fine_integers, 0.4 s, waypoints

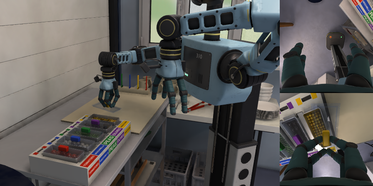R 401 -279 158, 0 0 -100, -85 -53 1, 11, tips 18 -14 131, 19 13 131, -19 6 128, -19 -6 128. L 347 221 338, 0 0 -100, 0 -100 0, 112, tips 19 66 131, 19 -66 131, -19 -66 131, -19 66 131. Base. Camera 703 899 619, -34 -88 -32, -93 36 1
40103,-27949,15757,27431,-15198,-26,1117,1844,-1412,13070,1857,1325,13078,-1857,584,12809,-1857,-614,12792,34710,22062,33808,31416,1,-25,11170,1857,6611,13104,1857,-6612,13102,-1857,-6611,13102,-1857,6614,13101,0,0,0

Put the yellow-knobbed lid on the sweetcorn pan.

41611,-26816,13757,29325,-11213,121,0,1844,-467,12739,1857,-178,12377,-1857,-17,12511,-1857,7,12498,34720,22078,33811,31406,0,-10,11170,1857,6611,13104,1857,-6612,13102,-1857,-6611,13102,-1857,6614,13101,-6,0,-2
